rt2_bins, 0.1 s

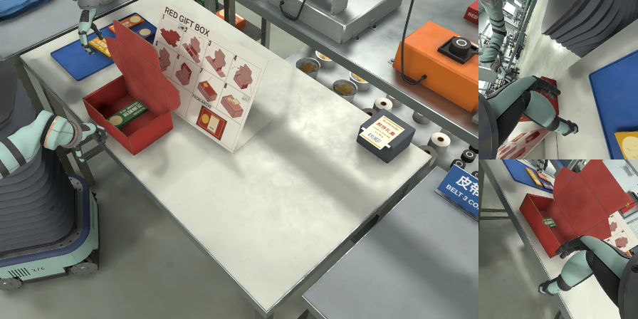R 410 -312 931, 0 0 -100, 64 77 0, 63, tips 12 1 105, 18 76 106, 4 77 105. L 429 165 917, 23 -8 -97, 46 89 4, 63, tips 13 -1 105, 18 -77 105, 3 -77 105. Base. Camera 636 -1170 1870, 13 61 -78, 98 -22 -1

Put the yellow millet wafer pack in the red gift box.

0 128 128 128 128 128 128 55 128 128 128 128 128 128 128 128 128 128 143 127 128 129 114 55 128 128 128 128 128 128 128 128 128 128 128 128
